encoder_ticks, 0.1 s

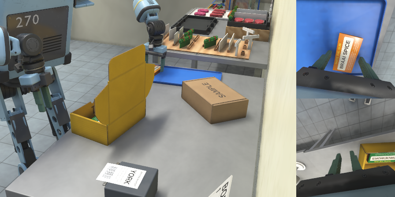R joints 92 48 -100 130 -121 78 -115, 366 -173 132, 20 4 -98, -37 93 -4, 26. L joints 96 103 -124 111 -105 51 -64, 198 559 29, -2 -1 -100, -97 -25 3, 81. Torso joints 488. Base. Camera 1294 -691 659, -60 67 -44, 73 68 2
3093,2594,914,3531,674,2934,735,26,3138,3225,634,3308,853,2628,1325,81,488,0,0,2048

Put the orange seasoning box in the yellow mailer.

3092,2595,914,3531,674,2934,735,26,3131,3212,622,3297,851,2607,1331,81,488,0,0,2048
